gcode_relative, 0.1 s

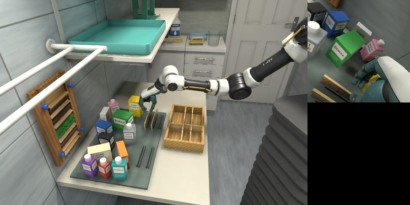R 553 -458 95, 3 -1 -100, 95 -31 3, 15, tips 15 31 125, 24 61 125, 6 62 125, -10 40 65, -21 39 60. Base. Camera 657 422 696, -13 -83 -54, -99 17 -2

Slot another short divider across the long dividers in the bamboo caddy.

G91 G1 X0.4 Y0.0 Z-2.2 A0.0 B0.0 C-0.3 S14.8
